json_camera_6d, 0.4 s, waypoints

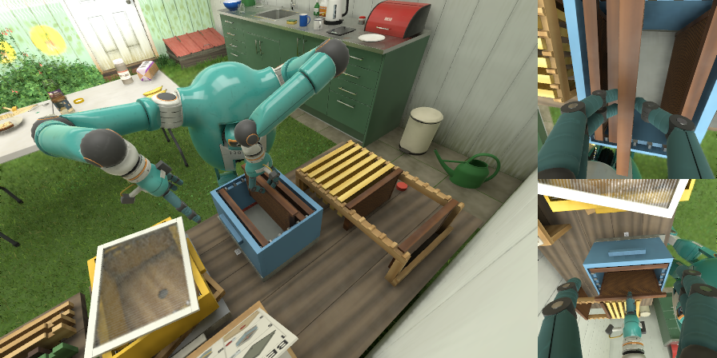R -223 56 638, 38 49 79, -57 -55 61, 126, tips 0 -75 146, 12 74 146, -12 74 146. L -9 27 813, 21 64 74, -78 56 -27, 16, tips 0 16 144, 12 -17 146, -12 -17 146. Base. Camera 1528, -8 -71 -70
{"right": {"position": [-0.223, 0.056, 0.638], "rotation": [-0.732, 0.678, -0.069, -0.567, -0.550, 0.613], "gripper": 0.126, "thumb": [0.000, -0.075, 0.146], "index": [0.012, 0.074, 0.146], "middle": [-0.012, 0.074, 0.146]}, "left": {"position": [-0.009, 0.027, 0.813], "rotation": [0.588, 0.526, -0.615, -0.782, 0.563, -0.267], "gripper": 0.016, "thumb": [0.000, 0.016, 0.144], "index": [0.012, -0.017, 0.146], "middle": [-0.012, -0.017, 0.146]}, "base": [0.000, 0.000, 0.000]}

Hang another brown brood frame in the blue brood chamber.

{"right": {"position": [-0.224, 0.056, 0.638], "rotation": [-0.725, 0.685, -0.078, -0.579, -0.544, 0.608], "gripper": 0.126, "thumb": [0.000, -0.075, 0.146], "index": [0.012, 0.074, 0.147], "middle": [-0.012, 0.074, 0.146]}, "left": {"position": [-0.005, 0.055, 0.841], "rotation": [0.587, 0.520, -0.620, -0.783, 0.558, -0.274], "gripper": 0.001, "thumb": [0.000, -0.013, 0.128], "index": [0.012, 0.007, 0.135], "middle": [-0.012, 0.007, 0.135]}, "base": [0.000, 0.000, 0.000]}
